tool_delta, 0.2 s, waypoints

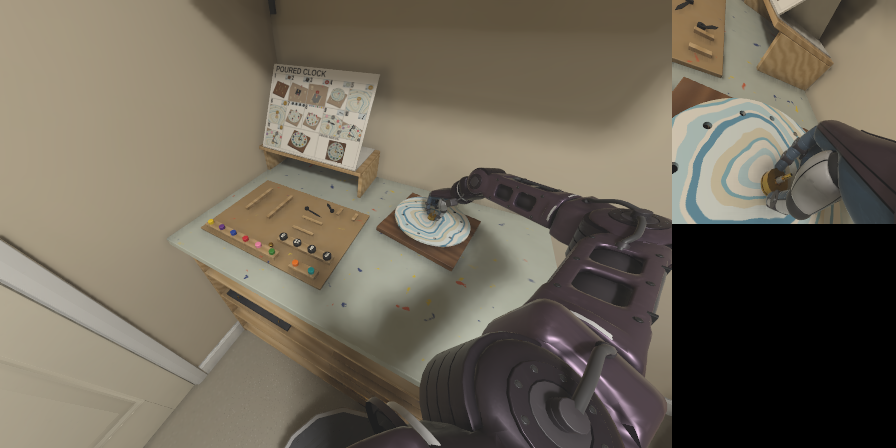R 306 469 535, 0 100 -1, -36 0 93, 11, tips 9 23 105, 16 55 105, 6 38 58, -9 35 52, -18 34 47. Base. Head -34 44. Camera 530, 0 69 72, 100 0 0

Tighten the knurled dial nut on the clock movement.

R500500500500500500489t508515496i500486495m500500499r500500500l500500500 B500500500
